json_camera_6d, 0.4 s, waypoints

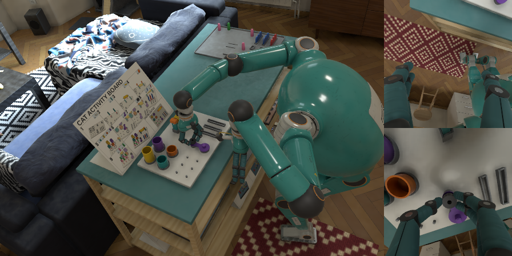R -1 51 1432, 15 67 73, 77 -54 34, 21, tips 0 -18 146, 12 18 147, -12 21 147. L 173 113 1131, 14 68 72, 29 -73 62, 126, tips 0 75 145, 12 -74 147, -12 -74 147. Base. Camera 1923, -14 -68 -72
{"right": {"position": [-0.001, 0.051, 1.432], "rotation": [-0.625, -0.508, 0.593, 0.767, -0.542, 0.344], "gripper": 0.021, "thumb": [0.000, -0.018, 0.146], "index": [0.012, 0.018, 0.147], "middle": [-0.012, 0.021, 0.147]}, "left": {"position": [0.173, 0.113, 1.131], "rotation": [-0.945, -0.123, 0.302, 0.294, -0.725, 0.623], "gripper": 0.126, "thumb": [0.000, 0.075, 0.145], "index": [0.012, -0.074, 0.147], "middle": [-0.012, -0.074, 0.147]}, "base": [0.000, 0.000, 0.000]}

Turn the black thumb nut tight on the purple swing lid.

{"right": {"position": [-0.001, 0.051, 1.434], "rotation": [0.060, -0.739, 0.671, 0.986, -0.060, -0.154], "gripper": 0.003, "thumb": [0.000, -0.005, 0.140], "index": [0.012, 0.008, 0.143], "middle": [-0.012, 0.008, 0.143]}, "left": {"position": [0.172, 0.113, 1.131], "rotation": [-0.945, -0.123, 0.302, 0.294, -0.725, 0.623], "gripper": 0.126, "thumb": [0.000, 0.075, 0.145], "index": [0.012, -0.074, 0.147], "middle": [-0.012, -0.074, 0.147]}, "base": [0.000, 0.000, 0.000]}
